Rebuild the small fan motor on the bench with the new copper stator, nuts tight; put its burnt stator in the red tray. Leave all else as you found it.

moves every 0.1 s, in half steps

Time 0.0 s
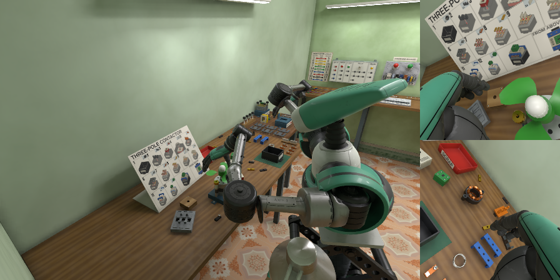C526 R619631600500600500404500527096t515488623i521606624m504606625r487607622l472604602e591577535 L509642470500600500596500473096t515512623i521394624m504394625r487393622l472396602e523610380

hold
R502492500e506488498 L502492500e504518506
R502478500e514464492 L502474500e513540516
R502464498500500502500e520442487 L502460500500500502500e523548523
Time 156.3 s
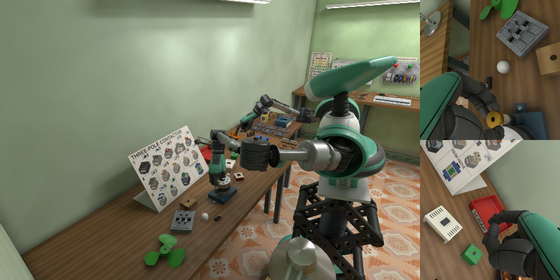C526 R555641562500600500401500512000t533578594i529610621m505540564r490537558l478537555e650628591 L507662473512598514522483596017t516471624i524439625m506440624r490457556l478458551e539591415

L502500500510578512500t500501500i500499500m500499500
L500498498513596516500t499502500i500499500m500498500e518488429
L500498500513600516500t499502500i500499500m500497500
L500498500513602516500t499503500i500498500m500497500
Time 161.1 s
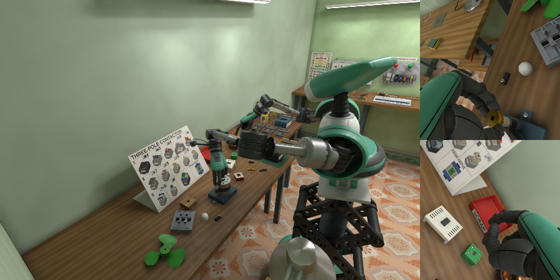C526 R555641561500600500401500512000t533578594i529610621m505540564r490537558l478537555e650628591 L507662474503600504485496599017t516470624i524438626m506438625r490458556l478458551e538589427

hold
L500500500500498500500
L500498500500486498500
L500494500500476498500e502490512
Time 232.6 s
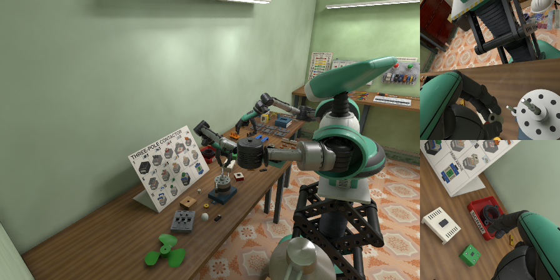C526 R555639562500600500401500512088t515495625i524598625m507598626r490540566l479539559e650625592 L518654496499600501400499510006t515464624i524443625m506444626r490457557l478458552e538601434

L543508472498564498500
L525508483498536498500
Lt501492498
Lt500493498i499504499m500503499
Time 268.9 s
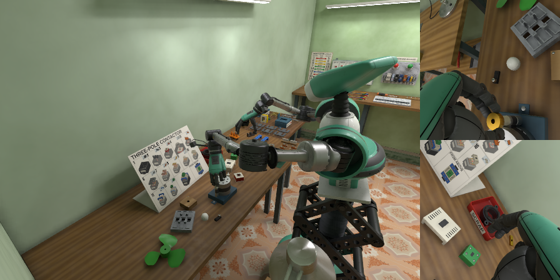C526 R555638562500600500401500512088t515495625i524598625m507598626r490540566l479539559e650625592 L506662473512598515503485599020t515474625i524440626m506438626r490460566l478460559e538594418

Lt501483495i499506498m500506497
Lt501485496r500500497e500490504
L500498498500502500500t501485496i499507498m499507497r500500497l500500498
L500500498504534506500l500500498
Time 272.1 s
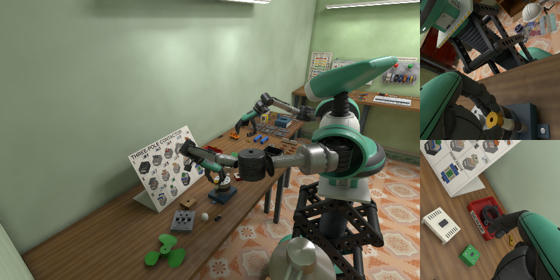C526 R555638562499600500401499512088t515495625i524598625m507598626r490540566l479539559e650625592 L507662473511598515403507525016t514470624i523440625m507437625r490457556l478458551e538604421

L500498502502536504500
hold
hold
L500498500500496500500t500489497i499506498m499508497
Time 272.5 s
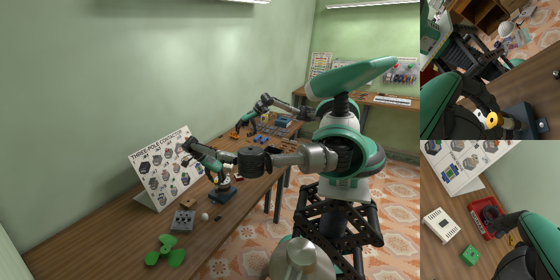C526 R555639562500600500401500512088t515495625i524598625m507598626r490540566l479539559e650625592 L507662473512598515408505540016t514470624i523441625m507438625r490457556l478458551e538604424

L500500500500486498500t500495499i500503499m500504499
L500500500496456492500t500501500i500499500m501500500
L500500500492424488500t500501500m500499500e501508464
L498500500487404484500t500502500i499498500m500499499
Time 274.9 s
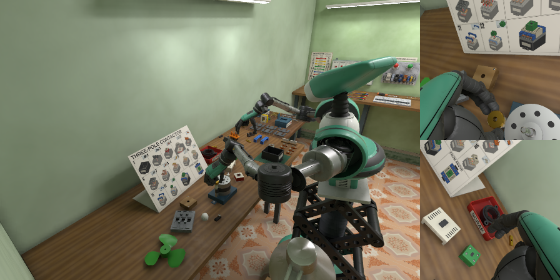C526 R555638562500600500401500512088t515495625i524598625m507598626r490540566l479539559e650625592 L506663473512598515598487511023t514474624i523437625m507434625r490457556l478458551e547598389

L502498502485392482500t501499500e457482596
L500500502485392482500
L502500502485392480500e473498589
L502500502487392480500i501499500
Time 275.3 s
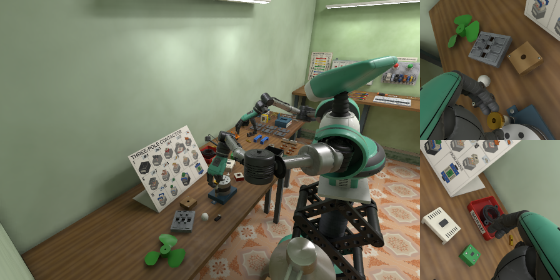C526 R555639562500600500401500512088t515495625i524598625m507598626r490540566l479539559e650625592 L507662473511598515552481583024t514475624i523438624m507434625r490457556l478458551e540597407

L500500502487396482500t501497499i501498500e487490577
L500500500492428488500e494482550
L500496500496468494500
Lt501498500
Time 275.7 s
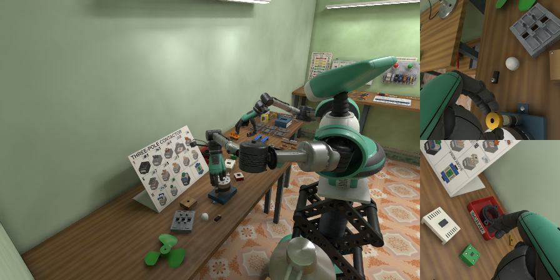C526 R555639562500600500401500512088t515495625i524598625m507598626r490540566l479539559e650625592 L506662473512598514503485599024t514474624i524436624m507434625r490457556l478458551e538595418

hold
Lt501500500i500499501m499501500r500503507l501502506
Lt500501500i500502501m499505500r500503511l501503509
L500498500r500502509e502490498
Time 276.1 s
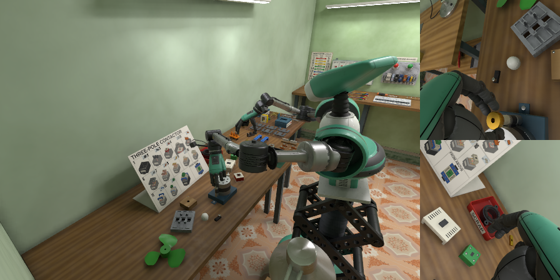C526 R555639562500600500401500512088t515495625i524598625m507598626r490540566l479539559e650625592 L507662473512598514503485599024t515474624i524436625m506435625r490459562l479460556e538595418

Li500505500m500504500e500488504
Li500505500m500505500
Li500501499
Li500502499m499500500
Lt500494499i499504499m500501499r500500499
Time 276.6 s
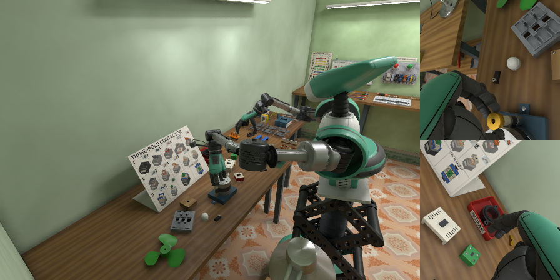C526 R555638562500600500401500512088t515495625i524598625m507598626r490540566l479539559e650625592 L507662473512598514503485599021t515475624i524439625m506440625r490460566l479461559e538593418

Lt501490498i499506499m500504498r500500497l500500497
Lt501490498i499506498l501500497
Li499507498m500505498r500500497
Lt501491498r500500497l501499497
L500500500502502502500t501490498i498507498e500494500
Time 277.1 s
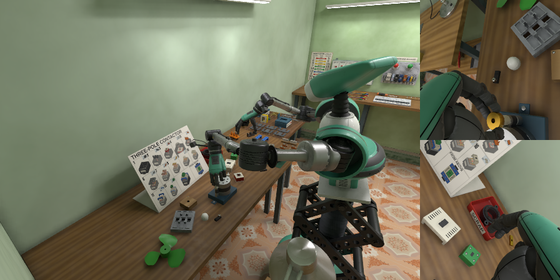C526 R555638562500600500401500512088t515495625i524598625m507598626r490540566l479539559e650625592 L507662473512598514503485599018t515473624i524440626m506440625r490460562l479461556e538593418

L500500500504534506500r500500497l500500498e503484484
L500500500508574512500r500500497l500500498
L500500500513600516500t501489498i499508498l500500498
L500500500515606516500t501488497m500505498r500499497l500499498
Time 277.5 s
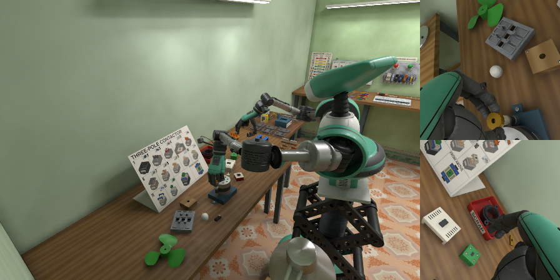C526 R555639562500600500401500512088t515495625i524598625m507598626r490540566l479539559e650625592 L506662473512598515545481587018t516473624i524440626m506441625r490460559l479460553e540591411

L500500500513608518500t500486496i499509497
L502500500513608518500l500499499
L502500500513606518500r499499499l500499499e539512407
L502500498515606516500
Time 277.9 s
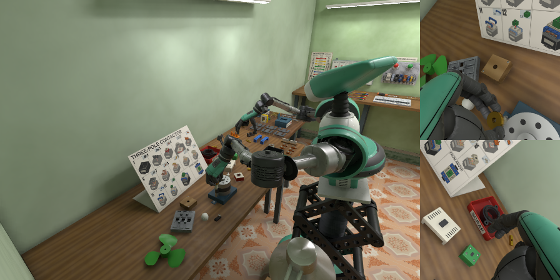C526 R555639562500600500401500512088t515495625i524598625m507598626r490540566l479539559e650625592 L506662473512598514594484529017t516472624i525440626m507441624r490459557l478459551e545592393

L502500498515608516500
L502500498515606516500t499488497r500498499
L502500498513598516500e540514445
L502500498512588514500
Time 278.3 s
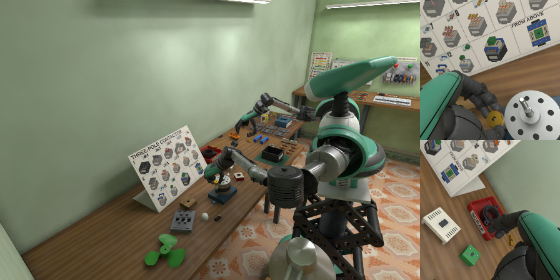C526 R555639562500600500401500512088t515495625i524598625m507598626r490540566l479539559e650625592 L507663473512598514589495455016t516470624i525439626m507440625r490457556l478459551e554596378

L502500498510580512500t499490497i497511496
L500498496510574512500
L500498496510572510500
L500498498510572510500t499492498i497512496
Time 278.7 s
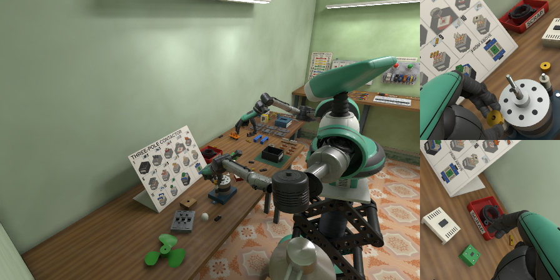C526 R555639562500600500401500512088t515495625i524598625m507598626r490540566l479539559e650625592 L507663473512598513553505415016t516469623i525438626m506439625r490457556l478459551e556598376

L500498498512578512500
L500496498512586512500e477534529
L500496498514594514500
L500496498514602514500t498492498i498513495m499508496
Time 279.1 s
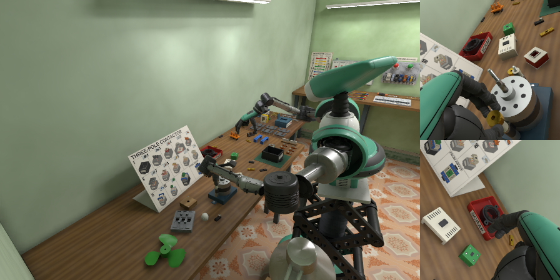C526 R555639562500600500401500512088t515495625i524598625m507598626r490540566l479539559e650625592 L507663473511598514494514401016t516469623i524438626m506439626r490457556l478459551e551604382

L500496498515606516500
L500496498515608516500e455512592
L500498498512608514500
L500498498512608514500
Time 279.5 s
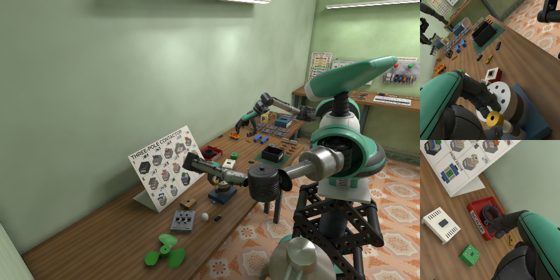C526 R555638562499600500401499512088t515495625i524598625m507598626r490540566l479539559e650625592 L507663473511598515426518435015t515470623i525440625m505439625r490457556l478459551e542607400

L500498498513608516500e472494603
L498498498513608516500
L498498498511608516500e489482584
L498498498511606516500
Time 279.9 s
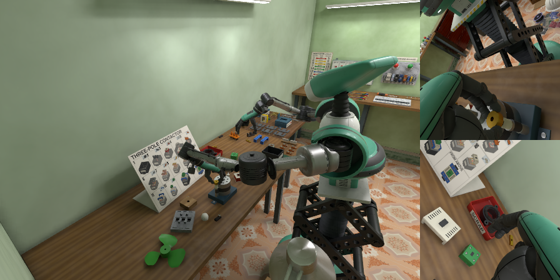C526 R555639562499600500401500512088t515495625i524598625m507598626r490540566l479539559e650625592 L507663473511598516401511506016t514470623i525441625m505439625r490457556l478459551e538605419

L498498498506576512500t502491498i497509497
L498498498502536504500
hold
hold
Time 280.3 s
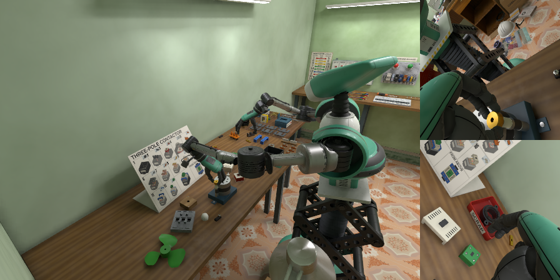C526 R555638562499600500401499512088t515495625i524598625m507598626r490540566l479539559e650625592 L507663473512598515409505541016t514471624i524440625m505440625r490457556l478459551e538604424

L498498500498494500500t501491498m500506498
L498500500498484498500t501496499i499504499m500503499
L498500500496454492500t500501500i500499500m500499500
L498500500492422488500t500501500e503508464
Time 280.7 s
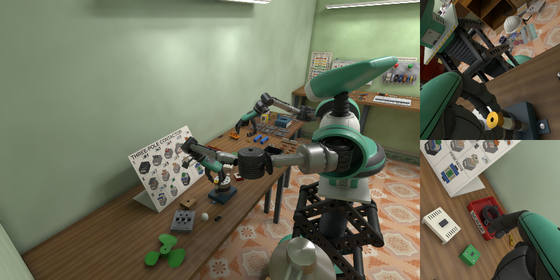C526 R555638562499600500401499512088t515495625i524598625m507598626r490540566l479539559e650625592 L507663473512598515404507528018t514472624i524439625m505439626r490457556l478459551e538605422

L498500500487402484500t500502500i500499500m500499500
L500498498487394482500t500503500i500499499m500499499
L500498498489390480500i500498499m500499499e519504403
L500498498489390480500t500501500
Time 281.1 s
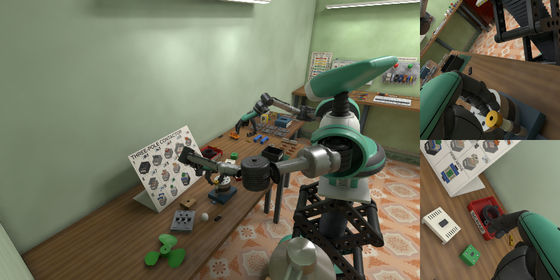C526 R555639562500600500401500512088t515495625i524598625m507598626r490540566l479539559e650625592 L507663473511598514411516457023t514474624i524437625m505435626r490457556l478459551e540606408

L500496500489390480500t500499500i499499500
L500496500487390482500e543490398
L500496500487390482500
L500498498489392482500i500501500
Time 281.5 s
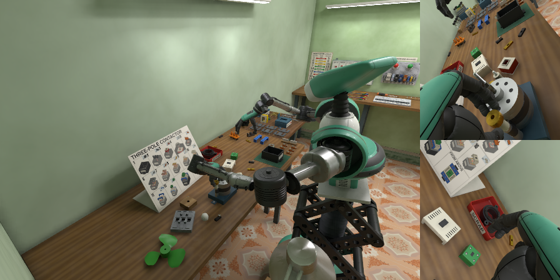C526 R555639562500600500401500512088t515495625i524598625m507598626r490540566l479539559e650625592 L507663473511598513469516406024t514474624i524435625m505435625r490457556l478459551e548605388

L500498498491400484500
L500498498491408484500i500502500e538478449
L500500500492416486500
L500500500492422488500i500502500
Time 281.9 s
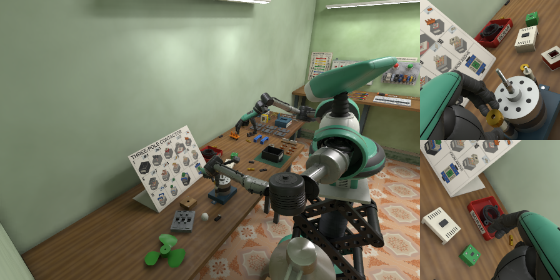C526 R555639562500600500401500512088t515495625i524598625m507598626r490540566l479539559e650626592 L507663473512598514535509407024t514473624i524435625m505435625r490457556l478459551e555601377

L500500500492424488500
L500500498492424488500i500503500
L500500498492422488500
L498498500490420488500i499502499
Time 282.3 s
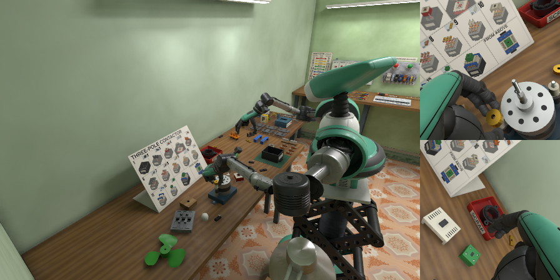C526 R555638562500600500401500512088t515495625i524598625m507598626r490540566l479539559e650626592 L507663473512598515578500438023t514473624i525436626m505435625r490457556l478459551e557600376

L498498500490410486500
L498500500487400484500i499502499
L498500498487394484500
L500500500487392484500
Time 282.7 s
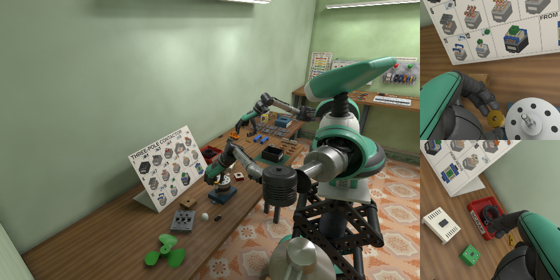C526 R555639562500600500401500512088t515495625i524598625m507598626r490540566l479539559e650626592 L507663473512598515599487501022t514473624i524437625m505436625r490457556l478459551e550598385

L500500502485392482500
L502500502485392480500e457488596
L502500502485392482500t501499500
L500498502485392482500i500499500e473496591
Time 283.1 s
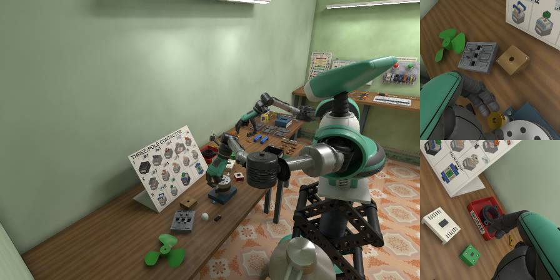C526 R555638562499600500401499512088t515495625i524598625m507598626r490540566l479539559e650625592 L506662473511598515568481571023t513474624i524438625m505436625r490457556l478459551e541597403

L502502502487392480500
L500500502487394482500t502498499e487490577
L500500500492426486500e494484550
Lt500499500
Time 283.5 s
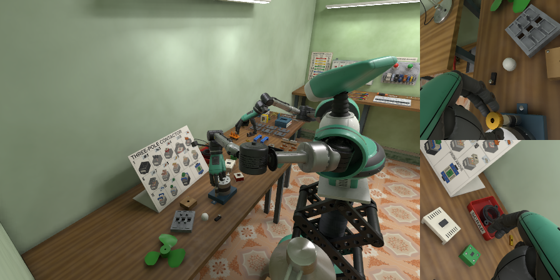C526 R555639562500600500401500512088t515495625i524598625m507598626r490540566l479539559e650625592 L506663473512598515505485599023t515474623i524437625m505436625r490457556l478459551e538596417

L502500498500494498500t500499500
hold
Lt501500500m501501500r500503507l501502506
Li500503500m501504500r500503510l501502509e500492502
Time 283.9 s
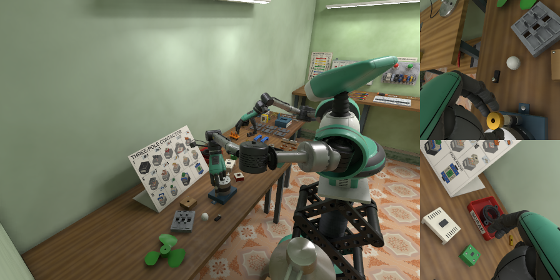C526 R555639562499600500401500512088t515495625i524598625m507598626r490540566l479539559e650625592 L507663473512598515502485599024t515475624i524437625m505436625r490458557l479459552e538595418

L500498500t500501500m501504500r500502509
Lm500505500
Li500504501m500505500l500500501
Lt500496500i499500500m500501499
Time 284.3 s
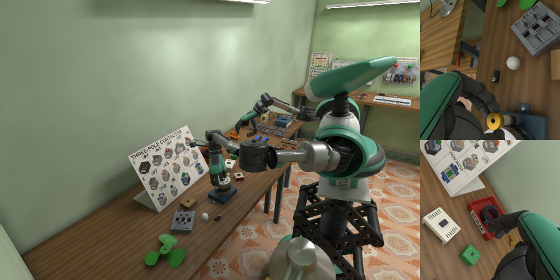C526 R555638562500600500401500512088t515495625i524598625m507598626r490540566l479539559e650625592 L507662473512598515502485599021t515476624i524440626m506440626r490460566l479461560e538594418

Lt501491499i499502499m500503498r500500498l500500498
Lt501489498i499502498m500503497r500500497
Li500505499m500506498l501500497
Lr500500497e500490504
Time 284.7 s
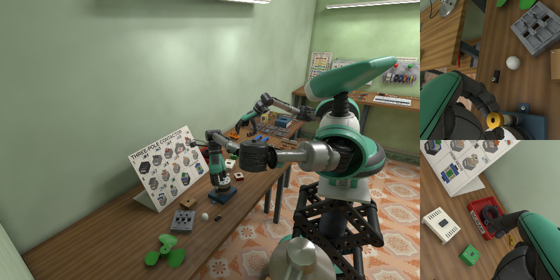C526 R555639562500600500401500512088t515495625i524598625m507598626r490540566l479539559e650625592 L507662473512598515502485599019t515473624i524439625m506440625r490460563l479461557e538594418

L500500500500502502500r500500497l501499497
L500500500504534506500
L500500500510574512500t500491498r500500497l500500498e508480456
L500500500513600516500t500490498i499505498l500500498
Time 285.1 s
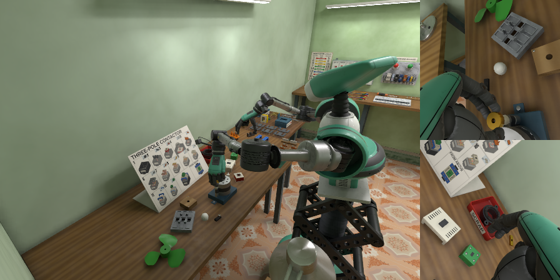C526 R555638562499600500401500512088t515495625i524598625m507598626r490540566l479539559e650625592 L507662473512598515536482591018t515473624i524440625m506441625r490460560l479460554e539591414

L500500500513606518500t500488498r500499497l500500498
L500500500513608518500t500487497i499506498m499506498l500499498
L500500500513608516500t500486497i499507498r500499498l500499498
L500500500513606516500r500499498
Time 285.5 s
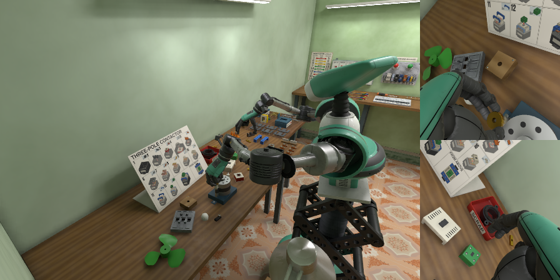C526 R555639562500600500401500512088t515495625i524598625m507598626r490540566l479539559e650625592 L506662473512598515591483538017t516472624i524439625m506441625r490459557l478459552e544591397

L502500500513606518500l500499499
L502500498515606518500r499499499
L502500498515606516500e548516428
L502500498512598514500
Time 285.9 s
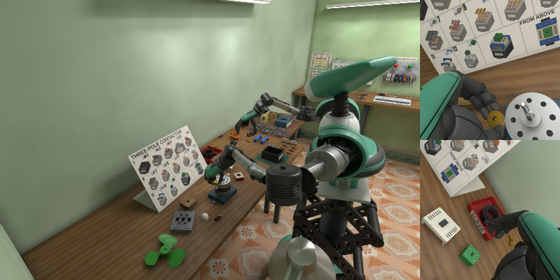C526 R555639562500600500401500512088t515495625i524598625m507598626r490540566l479539559e650625592 L506662473512598514596492472016t516471624i524438626m506441625r490458556l478458551e553596380

L502500498510588514500t499490496i498510496m500506497r500499500
L502500498510580512500
L500500498510574510500
L500500498510572510500
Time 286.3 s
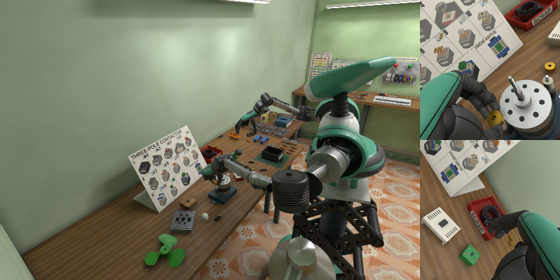C526 R555639562500600500401500512088t515495625i524598625m507598626r490540566l479539559e650625592 L506663473511598514558504419016t516470623i524438626m506440625r490457556l478458551e556598376

L500498498510572510500t498491498
L500498498510576510500
L502498498512582510500e477534529
L502498498512592512500
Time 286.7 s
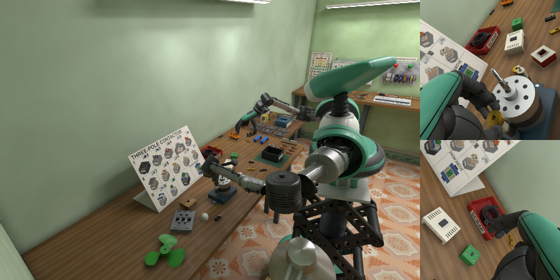C526 R555639562500600500401500512088t515495625i524598625m507598626r490540566l479539559e650625592 L506663473511599513513512402016t515470623i524437626m506440625r490457556l478458551e553602380

L502498498514600512500
L500498498514606514500
L500496498514608514500
L502496498512608514500e457506600
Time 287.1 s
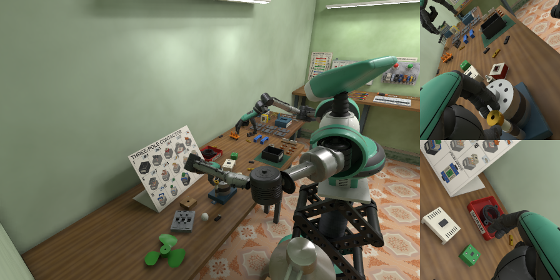C526 R555639562500600500401500512088t515495625i524598625m507598626r490540566l479539559e650625592 L506663474511598515435518426016t513469623i524437626m506439626r490457556l478458551e544607394

L502498498512608514500
L500498496513608516500e472492603
L500498496513608516500
L500498496511608516500t503492498i498510497m500509496e489484584
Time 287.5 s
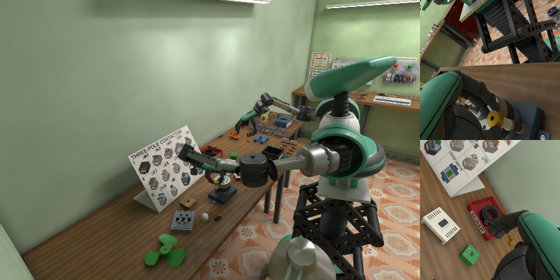C526 R555638562499600500401499512088t515495625i524598625m507598626r490540566l479539559e650625592 L507663473511598515402513485016t512469623i524438625m506439626r490457556l478458551e538606415

L500498498511606516500
L498498498508580512500
L498498496504540506500
hold
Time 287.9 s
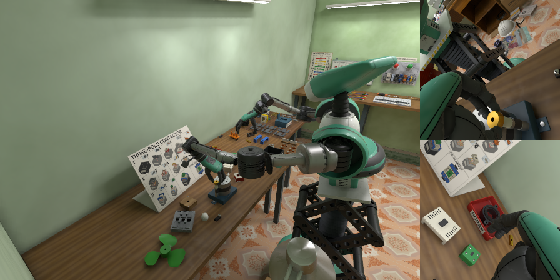C526 R555639562499600500401500512088t515495625i524598625m507598626r490540566l479539559e650625592 L507663473512598515408505540016t513471624i524439625m506440626r490457556l478458551e538604424

Lt503489497
Lt503490498i499508498m500507497
L498498498498496498500t502495499i499504499m500503499
L498500498498492498500t500501500i499500500m500499500
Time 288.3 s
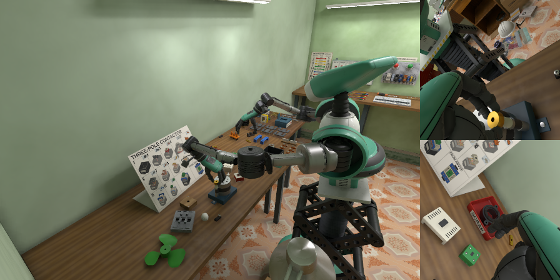C526 R555639562499600500401499512088t515495625i524598625m507598626r490540566l479539559e650625592 L507663473512598514408506540017t513472624i524439625m506440626r490457556l478458551e537604424

L498500498496468496500i500499500
L498500498494434490500t500502500i500498500m500499500e501504470
L498500498491408484500t500502500i500498500m500499500
L500500500489394482500t500503500i500497500m500499499
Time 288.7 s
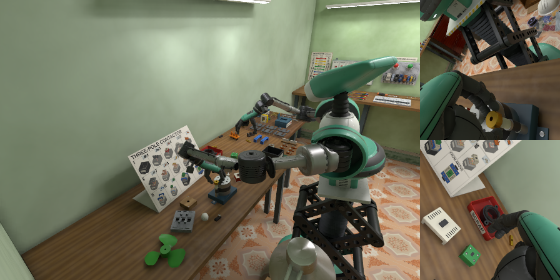C526 R555639562500600500401500512088t515495625i524598625m507598626r490540566l479539559e650625592 L506663473512598515401513493023t513474624i523436625m506435627r490457556l478458551e538605419

L500500500487390482500t500501500e517508409
L500498500487390482500t500499500
L500496500489390482500m500501499
L500496500489390480500e540492397
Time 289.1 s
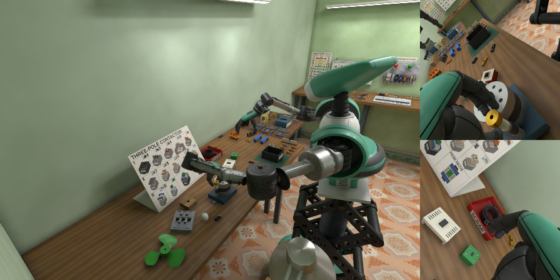C526 R555639562500600500401500512088t515495625i524598625m507598626r490540566l479539559e650625592 L506663473511598514436517425024t513474624i524434625m506435626r490457556l478458551e542607400

L500496500489388480500
L500498500489388482500m500502499
L502498500491394484500i500502499
L502498500491404484500e540480445
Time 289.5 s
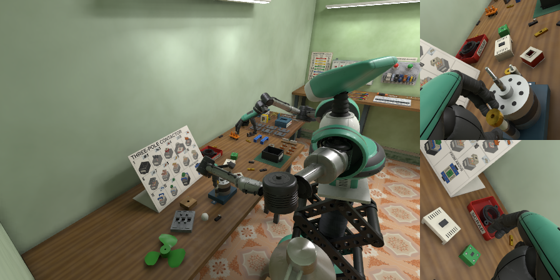C526 R555639562500600500401500512088t515495625i524598625m507598626r490540566l479539559e650625592 L507663473511598513506513401024t513473624i524434625m506435625r490457556l478458551e552604382

L500498500491410484500
L500496500492416486500m500502500
L502498500494422488500m500501501
L502498500492424490500m500500501
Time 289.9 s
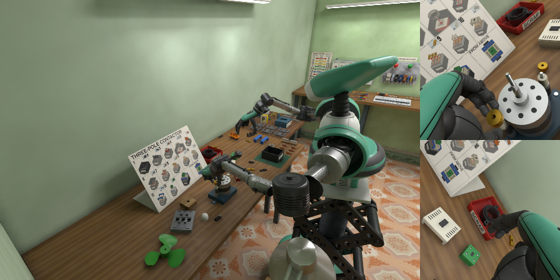C526 R555639562500600500401500512088t515495625i524598625m507598626r490540566l479539559e650625592 L507663473512598514561504421023t513473624i524435625m506436626r490457556l478458551e557600376

L500500500492424488500
L500500500492422488500m500501499
L498500500490414486500
L498500500488402486500i499502500
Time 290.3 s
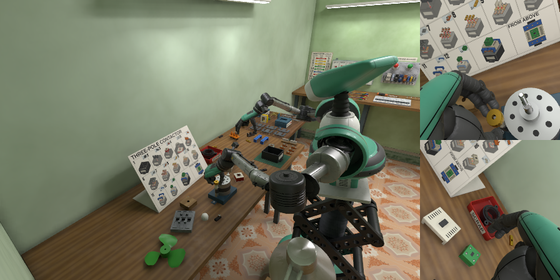C526 R555639562500600500401500512088t515495625i524598625m507598626r490540566l479539559e650625592 L507663473513598515591494459023t513473624i524435625m506436625r490457556l478458551e555600378

L498498500487394484500
L500500502487392484500i500500501
L500500502485392482500e449488590
L502500502485392482500i500499500e453486598
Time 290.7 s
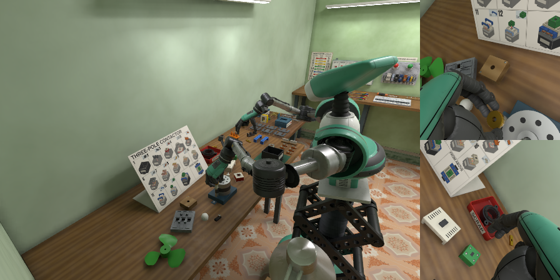C526 R555639562500600500401500512088t515495625i524598625m507598626r490540566l479539559e650625592 L506663473512598515589483543023t513473624i524435626m506437625r490457556l478458551e545598392

L500498500485392482500t501500500i500498499m500496500r500501502l500501502e463484593
L500498500485392482500
L500498502487392480500i500499500
L502502502487392480500r500500501e485498579
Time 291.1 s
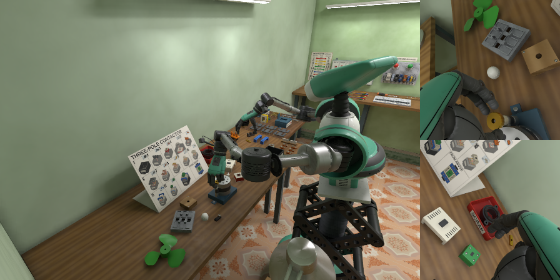C526 R555639562499600500401500512088t515495625i524598625m507598626r490540566l479539559e650625592 L507663473512598515531482593026t513474624i523434625m506433625r490458558l478459553e539598410

L502500502489416484500t501498500e492482560
L500496500494456492500
Lt501498500
hold
